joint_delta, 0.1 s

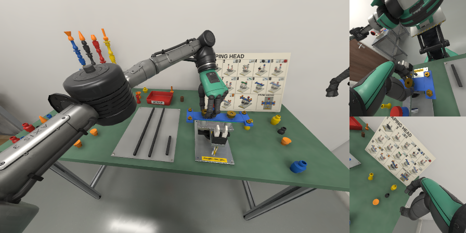R joints 145 81 -117 91 97 -72 -1, 528 -457 215, -1 0 -100, 99 17 -2, 40, tips 15 19 124, 23 74 126, 7 75 125, -10 41 66, -21 39 60. L joints 105 -4 -84 37 126 -110 -103, 505 -55 148, -2 1 -100, 90 43 -1, 21, tips 15 -29 124, 23 -66 125, 5 -64 125, -10 -43 56, -22 -41 51. Torso joints 208. Base. Head 7 31. Camera 164 10 411, 75 10 -65, 12 -99 -2

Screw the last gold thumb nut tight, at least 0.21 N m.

R500500500501499500501499t500500500i500500500m500501500r500500499l500500500 L496536507556504541566485t500489497i499507498m500506498r500501500l500500500 B500500500
